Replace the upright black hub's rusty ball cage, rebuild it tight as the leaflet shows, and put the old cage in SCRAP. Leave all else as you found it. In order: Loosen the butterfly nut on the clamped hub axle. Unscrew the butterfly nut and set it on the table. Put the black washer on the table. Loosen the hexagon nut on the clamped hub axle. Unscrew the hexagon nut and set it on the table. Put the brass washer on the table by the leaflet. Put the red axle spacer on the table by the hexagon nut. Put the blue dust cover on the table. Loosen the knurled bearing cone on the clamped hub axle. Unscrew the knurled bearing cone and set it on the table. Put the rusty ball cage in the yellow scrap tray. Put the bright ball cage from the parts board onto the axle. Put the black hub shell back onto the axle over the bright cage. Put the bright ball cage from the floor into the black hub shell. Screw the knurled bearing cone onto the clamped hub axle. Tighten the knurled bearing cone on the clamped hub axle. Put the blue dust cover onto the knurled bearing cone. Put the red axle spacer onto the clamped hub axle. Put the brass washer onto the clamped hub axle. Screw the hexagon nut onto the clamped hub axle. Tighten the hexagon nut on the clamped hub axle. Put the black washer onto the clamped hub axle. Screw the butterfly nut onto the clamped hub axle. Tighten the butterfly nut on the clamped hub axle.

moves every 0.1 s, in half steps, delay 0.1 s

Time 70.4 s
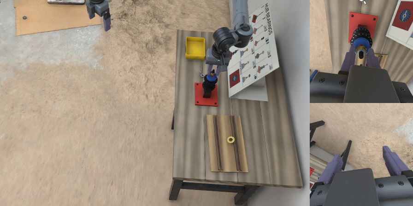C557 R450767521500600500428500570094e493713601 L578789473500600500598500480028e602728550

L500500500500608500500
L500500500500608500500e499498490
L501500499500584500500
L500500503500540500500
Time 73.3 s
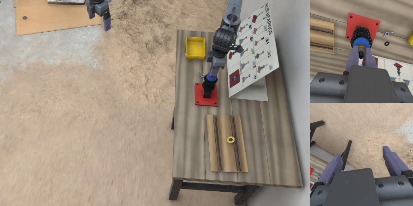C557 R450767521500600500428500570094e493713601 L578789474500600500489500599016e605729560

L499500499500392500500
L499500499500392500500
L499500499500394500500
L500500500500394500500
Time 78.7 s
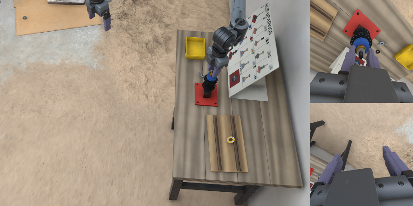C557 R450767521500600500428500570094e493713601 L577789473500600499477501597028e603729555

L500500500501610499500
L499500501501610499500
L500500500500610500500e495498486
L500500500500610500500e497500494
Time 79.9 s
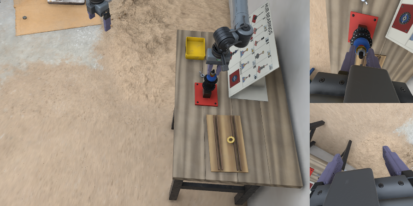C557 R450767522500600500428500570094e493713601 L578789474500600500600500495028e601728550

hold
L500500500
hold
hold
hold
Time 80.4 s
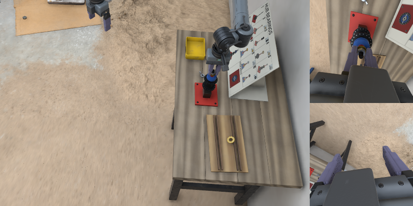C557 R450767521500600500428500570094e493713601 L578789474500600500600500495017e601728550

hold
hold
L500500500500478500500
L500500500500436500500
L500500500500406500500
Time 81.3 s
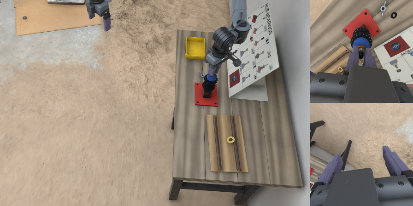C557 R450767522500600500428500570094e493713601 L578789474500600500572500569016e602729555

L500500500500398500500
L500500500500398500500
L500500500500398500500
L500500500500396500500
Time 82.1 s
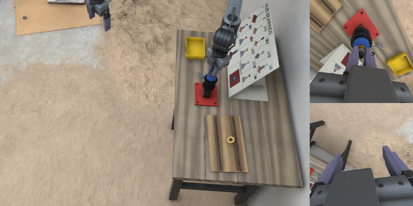C557 R450767521500600500428500570094e493713601 L578789474500600500431500573016e605729560

L500500500500398500500
L500500500500398500500
L500500500500398500500
L500500500500398500500
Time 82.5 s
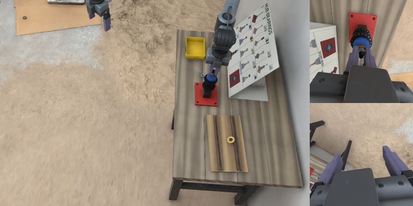C557 R450767521500600500428500570094e493713601 L578789474500600500400500494016e606729559

L500500500500396500500
L500500500500398500500
L500500500500398500500
L500500500500398500500
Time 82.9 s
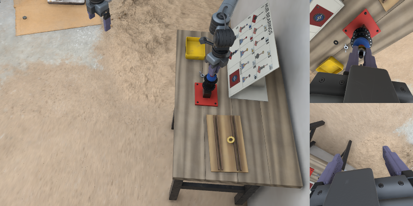C557 R450767521500600500428500570094e493713601 L578789474500600500427500432016e606729557

L500500500500398500500
L500500500500396500500
L500500500500398500500
L500500500500398500500
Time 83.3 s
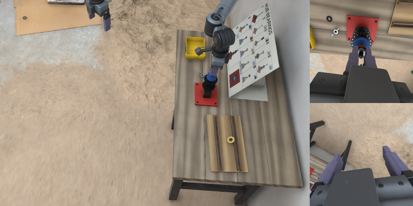C557 R450767521500600500428500570094e493713601 L578789474500600500496500400016e605729553

L500500500500398500500e494498481
L499498499500420500500e502498490
L500494500501462499500
L500494500
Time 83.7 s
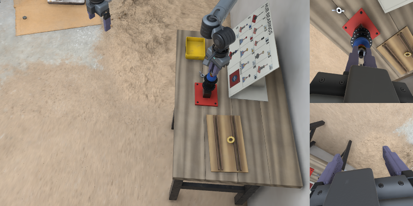C557 R450767521500600500428500570094e493713601 L577789474500600500563500422016e603728549

hold
hold
hold
hold
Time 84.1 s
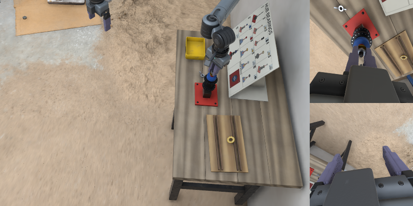C557 R450767521500600500428500570094e493713601 L577788474500600500565500424016e605728548

L501488499
L501476499499502501500e530498497
L501468499499510501500e537498498
L498466504500518500500e537496496
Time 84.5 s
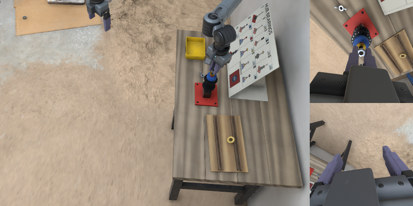C557 R450767521500600500428500570094e493713601 L578785473500600500564500423016e608728548

L494476520500526500500
L486488541500534500500
L475502570500550500500
L470512585500566500500
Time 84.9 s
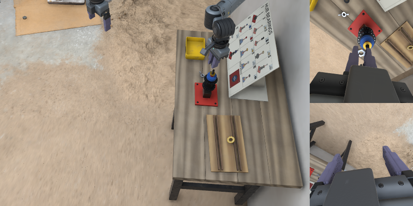C557 R450767521500600500428500570094e493713601 L575780480500600499545499411016e616727550

L469530592503576500500
L469546587500580500500
L472562576500582500500
L477574566500582500500
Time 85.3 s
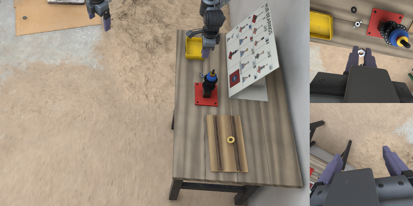C557 R450767521500600500428500570094e493713601 L569788499500600500488500401016e618727565

L483586552500582500500
L486592541500580500500
L489596529500576500500
L494596520500572503500
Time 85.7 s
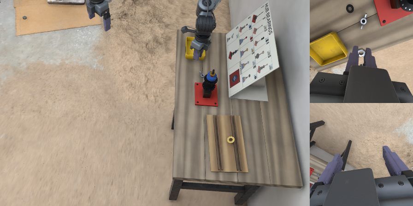C557 R450767522500600500428500570094e493713601 L565807510501600500433501426016e610726580

L495588513500560503500
L497576508499548501500
L498562504500530500500
L501548501500512500500e495506477
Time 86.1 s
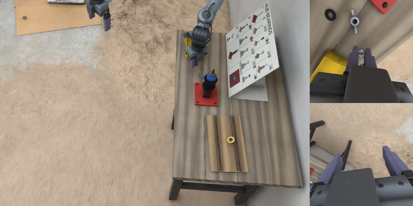C557 R450767521500600500428500570094e493713601 L564826512500600500408500460016e606726579

L499532499
L500522500
L500510500
L500502500
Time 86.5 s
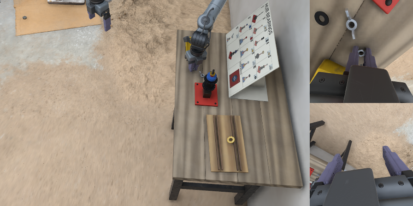C557 R450767521500600500428500570094e493713601 L564833512500600500407500463017e605727575

hold
hold
L500502500500500500513
hold
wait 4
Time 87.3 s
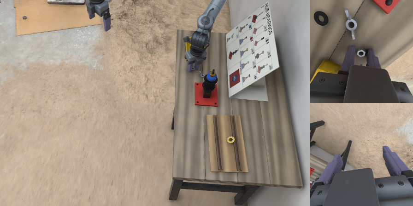C557 R450767521500600500428500570094e493713601 L564833512500600500407500463029e605727575

L500490500
L500472500
L501446499500498500510
L503420494500496500500
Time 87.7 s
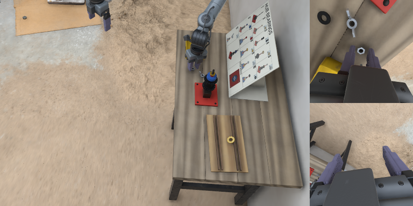C557 R450767521500600500428500570094e493713601 L564829512500600500407500463029e606727576

L505404490500492500500
L506398483500490500500
L509398475501490499500
L512402464501488499500
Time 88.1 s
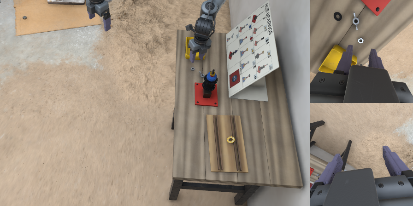C557 R450767522500600500428500570094e493713601 L565808510500600500410500457039e612726581

L517410451500488500500
L520418437500488500500
L527432423500488500500
L530450412500488500500
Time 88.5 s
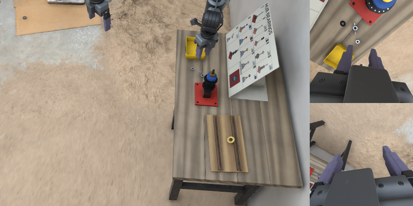C557 R450767522500600500428500570094e493713601 L569789498500600500414500449039e616726575

L531468410501488499500
L530482412501490499500
L526494426500492500500
L519506450
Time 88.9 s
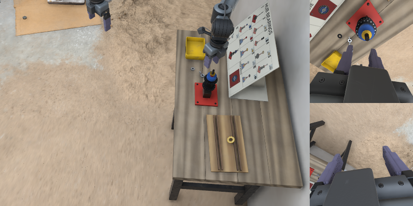C557 R450767521500600500428500570094e493713601 L576782479500600500418500442039e611728563

L511520473499496499500
L505534490499496499500
L500538497
L500530500
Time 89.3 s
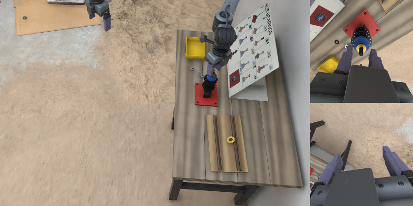C557 R450767521500600500428500570094e493713601 L578788474500600500420500440039e607729558

L500516500
hold
hold
L500500500500500500461
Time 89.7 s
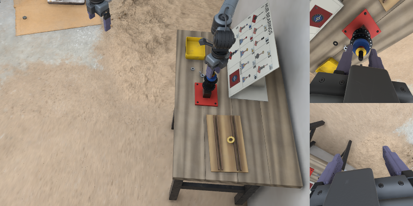C557 R450767521500600500428500570094e493713601 L577791473500600500420500440039e605729558

hold
hold
hold
hold
hold
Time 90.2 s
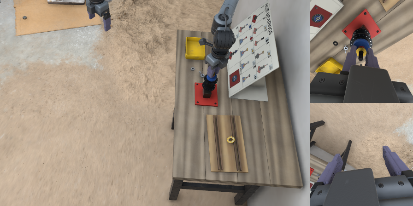C557 R450767521500600500428500570094e493713601 L577791473500600500420500440024e605729558

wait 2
L500484500
L500468500500502500500
L500458500500508500500
L504458499500512500500
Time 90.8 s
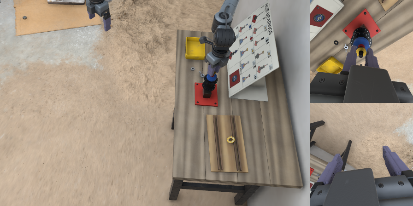C557 R450767521500600500428500570094e493713601 L577787473500600500420500440024e606729558

L519470488500514500500
L536488477500516500500
L558510462500524500500
L572532454500532500500
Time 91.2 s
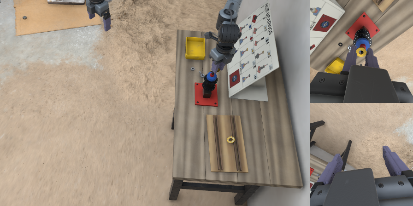C557 R450767521500600500428500570094e493713601 L582781471500600500414500449024e608729557

L569556457500536500500
L558576465500538500500
L543592473499540499500
L535598478499540499500
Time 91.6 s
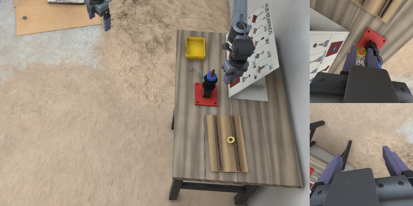C557 R450767521500600500428500570094e493713601 L596793462500600501404500474024e604728551

L525602485499536499500
L517602489499534501500
L509594495499530501500
L506582495499524499500
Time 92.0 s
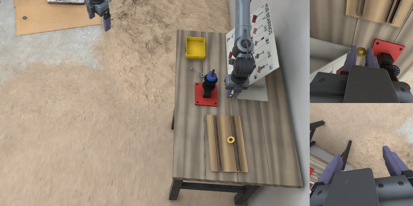C557 R450767521500600500428500570094e493713601 L602815459500600501400500502024e604727543

L503566497499514499500
L503552500500506500500
L501536501
L501522499
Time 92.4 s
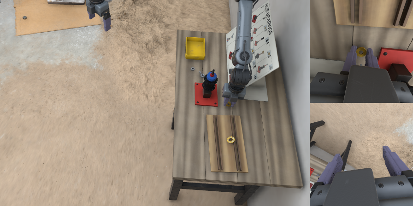C557 R450767521500600500428500570094e493713601 L602830458500600500401500514024e606725533

L500510500
hold
hold
hold
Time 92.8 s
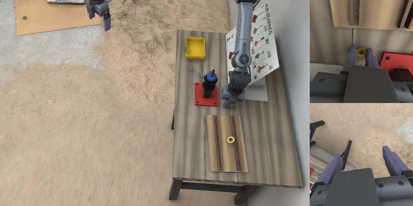C557 R450767521500600500428500570094e493713601 L603833458500600500401500514024e606724530

L500500500500500500513
hold
hold
hold
hold
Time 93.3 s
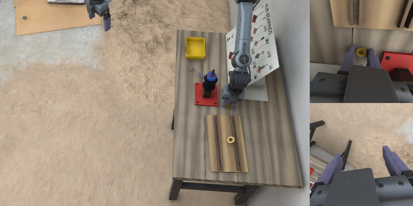C557 R450767521500600500428500570094e493713601 L603833458500600500401500514037e606724530

hold
L500498500
L500484500
L500464500500502500495
L499436501
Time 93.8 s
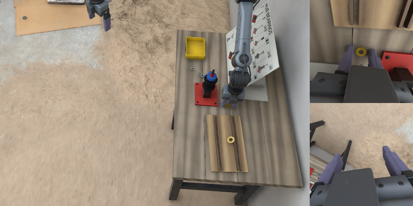C557 R450767521500600500428500570094e493713601 L603831458500600500401500514037e606725534

L496414501500504500500
L493404504500506500500
L490402507500506500500
L484402509500506500500
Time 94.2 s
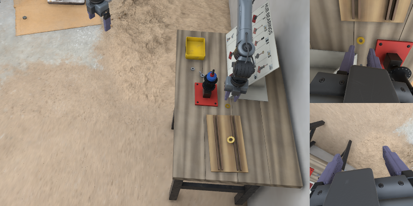C557 R450767521500600500428500570094e493713601 L602814458500600500401500517032e606727543

L480402513501508501500
L468406519501508501500
L458414526501508499500
L445428535501508499500
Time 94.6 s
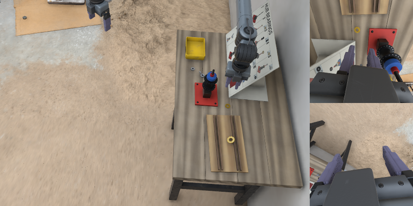C557 R450767521500600500428500570094e493713601 L597793461500600499402500522032e605728552

L434444540500508500500
L428472546501506501500
L432498542501506501500
L457522527
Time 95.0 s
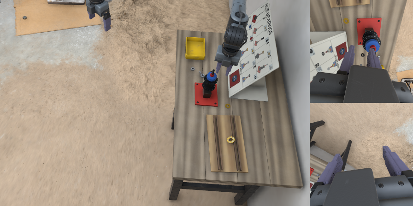C557 R450767521500600500428500570094e493713601 L582781471500600500404500528032e604729560

L480540511500504500500
L494548503
L499544501
L500532500
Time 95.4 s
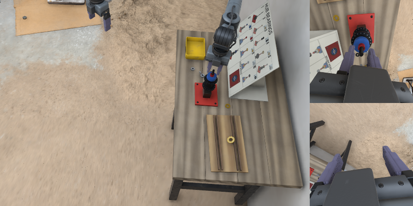C557 R450767521500600500428500570094e493713601 L578788473500600500405500530032e605729560

L500520500
L500510500
hold
hold
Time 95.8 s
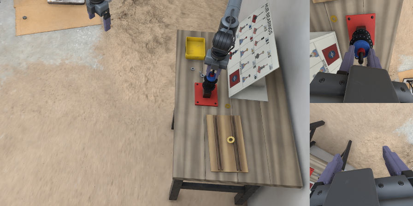C557 R450767521500600500428500570094e493713601 L578793474500600500405500530032e605729560

L500500500500502500468
hold
hold
hold
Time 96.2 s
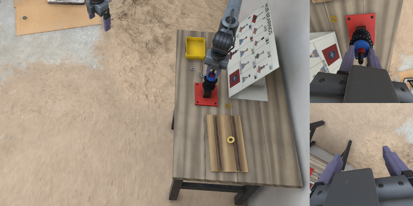C557 R450767521500600500428500570094e493713601 L578794474500600500405500531024e605729560

hold
hold
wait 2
L500490500
L500478500
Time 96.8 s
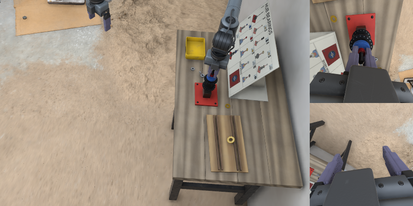C557 R450767521500600500428500570094e493713601 L578793474500600500405500531016e605729560

L500462500500502500500
L500452500500504500500
L500456500501506499500
L499466501501506499500
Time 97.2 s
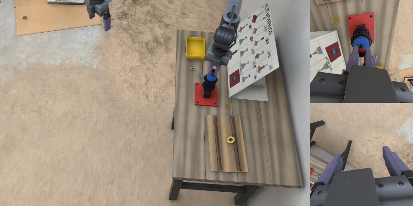C557 R450767521500600500428500570094e493713601 L578785474500600499406500533016e605729560

L487476518500506500500
L475488540501508501500
L460502565501512501500
L446510580500516500500
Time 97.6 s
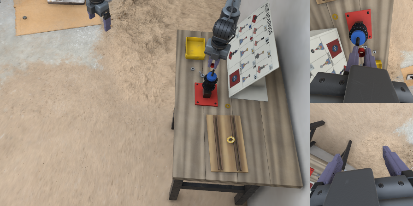C557 R450767521500600500428500570094e493713601 L575780478500600500407500537016e605729563

L443524589500518500500
L448538585500520500500
L451554576500520500500
L455568566501518501500
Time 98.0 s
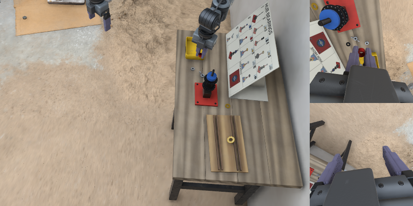C557 R450767522500600500428500570094e493713601 L563785496501600500413501550016e613727572

L463584557501518501500
L469594546501518501500
L479598533500518500500
L484598524499518501500e501504463
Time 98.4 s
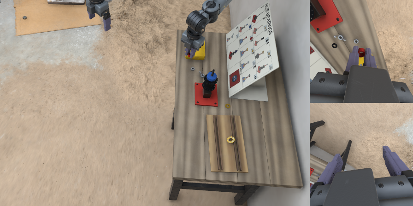C557 R450767522500600500428500570094e493713601 L555803509501600500421500561016e618727570

L490592515499514501500
L494584508501512501500
L494568505501508501500
L497552503
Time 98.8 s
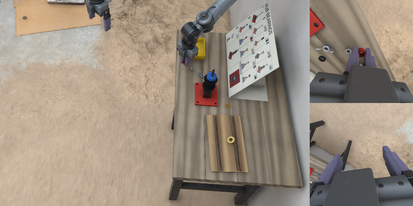C557 R450767521500600500428500570094e493713601 L552826513500600500429500570016e615728561

L500536500
L501524499
L500510500
hold
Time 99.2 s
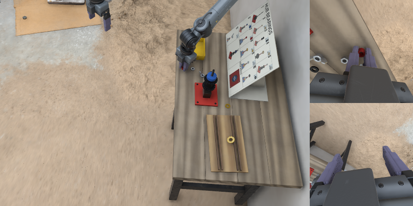C557 R450767521500600500428500570094e493713601 L552833513500600500429500571016e612728559

L501502501
hold
L500502500500500500514
hold
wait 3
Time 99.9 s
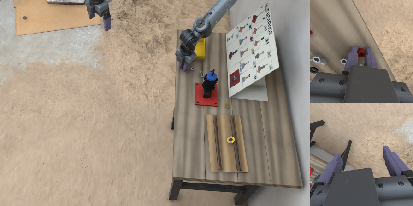C557 R450767521500600500428500570094e493713601 L552833513500600500429500571027e612728559

hold
L500496500
L500480500
L501458499500502500527
L503430497500506500500
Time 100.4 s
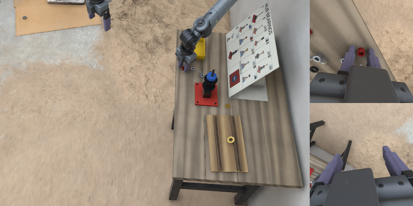C557 R450767521500600500428500570094e493713601 L551831513500600500429500571030e613728559

L504406493500510500500
L507396488500514500500
L512394481500516500500
L518398472501516499500
